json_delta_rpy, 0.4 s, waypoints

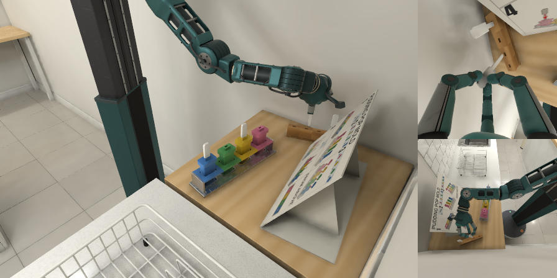R 646 6 1071, 5 63 -77, -88 -33 -33, 13, tips 0 -19 152, 7 4 147, -15 9 152. Base. Camera 599 -905 1549, -28 76 -59, 95 32 -5

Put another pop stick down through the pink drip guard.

{"arm": {"position": {"x": -17.8, "y": -11.7, "z": 23.5}, "rotation": {"roll": -18.2, "pitch": -24.6, "yaw": 26.5}, "grip": 0.00, "thumb": {"thumb_x": 0.0, "thumb_y": 7.2, "thumb_z": -2.8}, "index": {"index_x": 0.0, "index_y": -0.4, "index_z": 0.0}, "middle": {"middle_x": 10.5, "middle_y": -5.7, "middle_z": -5.0}}, "base": {"forward": -0.1, "left": 0.0, "turn_left": 0.0}}
